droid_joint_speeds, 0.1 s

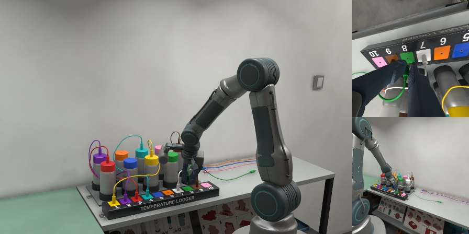R joints -3 9 130 -32 26 73, 488 -37 92, 31 -22 -92, 67 74 5, 11. Torso joints 18. Base. Camera -544 979 691, 72 -66 -22, -67 -74 3

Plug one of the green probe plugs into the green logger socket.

[0.00, 0.00, 0.00, 0.00, 0.00, 0.00, 1.00, 0.000, 0.000, 0.000, 0.00]
